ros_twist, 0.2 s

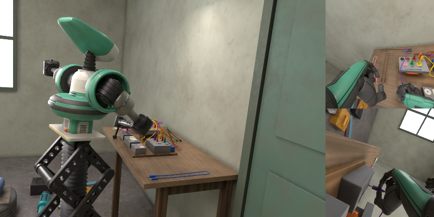R 467 278 91, 93 14 -33, -15 99 -1, 0, tips 18 35 106, 20 56 108, 6 45 63, -10 44 56, -22 41 51. L 429 355 273, 7 -29 -95, -97 -25 0, 10, tips 17 -29 106, 18 -65 108, 7 -43 74, -10 -40 66, -21 -39 60. Base. Camera -547 -1259 545, 64 75 -16, 76 -64 9

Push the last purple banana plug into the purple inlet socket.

right_twist: {linear: {x: 0.000, y: 0.000, z: 0.000}, angular: {x: 0.00, y: 0.00, z: 0.00}}
right_gripper: {position: 0.000}
right_thumb: {thumb_x: 0.000, thumb_y: 0.000, thumb_z: 0.000}
right_index: {index_x: 0.000, index_y: 0.000, index_z: 0.000}
right_middle: {middle_x: 0.000, middle_y: 0.000, middle_z: 0.000}
right_ring: {ring_x: 0.000, ring_y: 0.000, ring_z: 0.000}
right_little: {little_x: 0.000, little_y: 0.000, little_z: 0.000}
left_twist: {linear: {x: 0.000, y: 0.000, z: 0.000}, angular: {x: 0.00, y: 0.00, z: 0.00}}
left_gripper: {position: 0.010}
left_thumb: {thumb_x: 0.000, thumb_y: 0.000, thumb_z: 0.000}
left_index: {index_x: 0.000, index_y: 0.000, index_z: 0.000}
left_middle: {middle_x: 0.000, middle_y: 0.000, middle_z: 0.000}
left_ring: {ring_x: 0.000, ring_y: 0.000, ring_z: 0.000}
left_little: {little_x: 0.000, little_y: 0.000, little_z: 0.000}
cmd_vel: {linear: {x: 0.000, y: 0.000}, angular: {z: 0.00}}
